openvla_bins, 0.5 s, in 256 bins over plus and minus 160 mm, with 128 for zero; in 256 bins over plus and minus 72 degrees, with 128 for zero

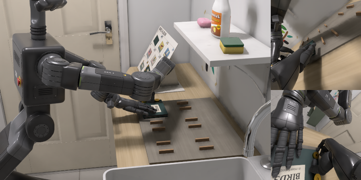R 42 60 1760, 3 92 40, -94 -11 31, 18, tips 17 24 106, 17 70 108, 6 44 74, -10 41 66, -22 39 59. L -1 148 1650, 25 87 43, -94 32 -11, 30, tips 56 -104 74, 27 -144 97, 4 -154 102, -18 -145 97, -40 -123 85. Base. Camera 1560, -3 -92 -40

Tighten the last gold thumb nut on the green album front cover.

129 128 128 128 128 128 28 128 132 128 128 124 128 128 128 128 128 128 128 128 128 128 128 128 128 128 128 128 39 128 128 128 128 128 128 128 128 127 128 128 128 128 128 128 128 128 128
